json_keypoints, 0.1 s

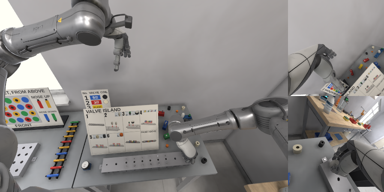R 431 -171 60, 0 0 -100, -69 -72 0, 17, tips 16 32 134, 25 66 134, 7 65 135, -11 44 68. L 571 186 539, 0 0 -100, -100 0 0, 104, tips 9 10 133, 25 -112 135, 6 -113 135, -11 -113 131. Base. Head 11 43. Camera 139 17 768, 71 13 -69, 18 -98 0
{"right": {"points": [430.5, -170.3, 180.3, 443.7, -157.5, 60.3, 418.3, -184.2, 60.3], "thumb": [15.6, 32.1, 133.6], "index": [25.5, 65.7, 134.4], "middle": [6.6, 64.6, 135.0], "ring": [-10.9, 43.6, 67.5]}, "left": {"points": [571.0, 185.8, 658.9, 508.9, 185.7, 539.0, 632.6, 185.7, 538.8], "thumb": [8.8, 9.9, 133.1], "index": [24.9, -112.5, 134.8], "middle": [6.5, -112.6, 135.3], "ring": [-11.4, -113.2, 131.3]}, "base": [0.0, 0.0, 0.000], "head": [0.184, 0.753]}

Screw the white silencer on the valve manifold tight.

{"right": {"points": [430.9, -172.2, 180.7, 441.5, -168.4, 60.8, 420.8, -175.3, 60.7], "thumb": [17.3, 51.4, 127.5], "index": [24.0, 57.5, 131.4], "middle": [6.1, 54.7, 130.4], "ring": [-10.9, 43.6, 65.2]}, "left": {"points": [570.4, 185.5, 659.1, 508.4, 185.6, 539.1, 632.1, 185.6, 539.0]}}
